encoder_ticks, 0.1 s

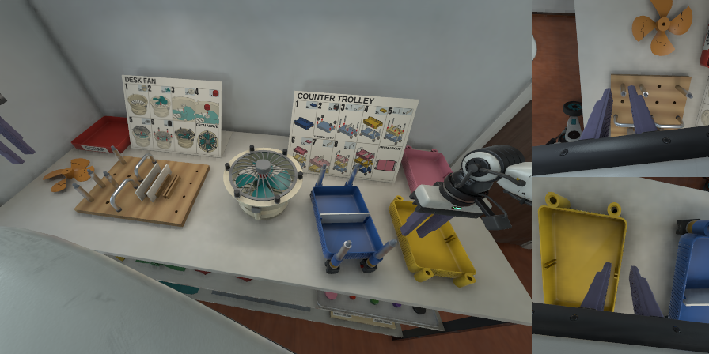R joints 83 36 -101 75 -91 75 -156, 545 -241 83, 0 1 -100, -27 96 1, 32. L joints 95 86 -84 35 -99 97 -117, 263 793 235, 0 0 -100, 91 42 0, 28. Torso joints 371. Base. Head 23 48. Camera 143 31 599, 62 26 -74, 39 -92 0
2997,2463,903,2900,1012,2896,268,32,3134,3026,1089,2450,923,3149,722,28,371,0,0,2048,2309,2594

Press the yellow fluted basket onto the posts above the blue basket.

2963,2448,897,2872,998,2864,260,32,3134,3026,1089,2450,923,3149,722,28,371,0,0,2048,2309,2594
